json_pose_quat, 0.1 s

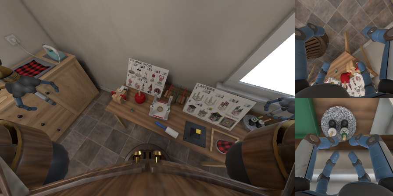R 402 -919 199, 1 0 -100, 94 35 0, 44, tips 0 -32 179, 32 0 179, 0 32 179, -32 0 179. L 440 647 343, 0 0 -100, 45 89 0, 130, tips 0 75 179, 74 0 179, 0 -74 179, -75 0 179. Base. Head 0 57. Camera 103 -1 869, 54 0 -84, 0 -100 0
{"right": {"position": [0.402, -0.919, 0.199], "rotation": [0.003, 0.572, 0.820, 0.000], "gripper": 0.044, "thumb": [0.000, -0.032, 0.179], "index": [0.032, 0.000, 0.179], "middle": [0.000, 0.032, 0.179], "ring": [-0.032, 0.000, 0.179]}, "left": {"position": [0.440, 0.647, 0.343], "rotation": [0.001, 0.232, 0.973, 0.000], "gripper": 0.130, "thumb": [0.000, 0.075, 0.179], "index": [0.074, 0.000, 0.179], "middle": [0.000, -0.074, 0.179], "ring": [-0.075, 0.000, 0.179]}, "base": [0.000, 0.000, 0.000], "head": [-0.001, 0.993]}

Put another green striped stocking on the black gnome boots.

{"right": {"position": [0.404, -0.907, 0.261], "rotation": [0.001, 0.571, 0.821, 0.003], "gripper": 0.045, "thumb": [0.000, -0.031, 0.179]}, "left": {"thumb": [0.000, 0.075, 0.178], "index": [0.075, 0.000, 0.179], "middle": [0.000, -0.075, 0.179]}}
